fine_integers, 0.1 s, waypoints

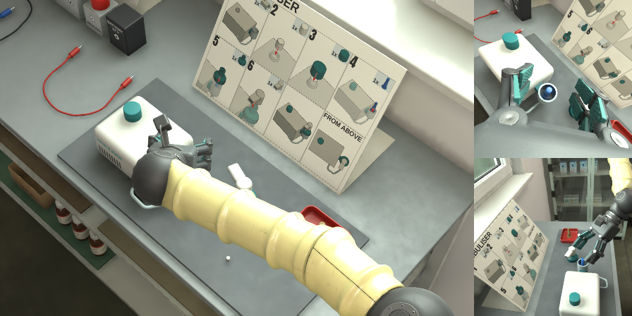R 701 143 157, 64 36 -68, 50 -87 1, 77. Camera 82 -449 1366, 45 34 -82, 61 -79 1
70072,14269,15673,-26155,-7055,-11443,7738

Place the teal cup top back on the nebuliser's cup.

70045,12710,17413,-26691,-8550,-10468,7765
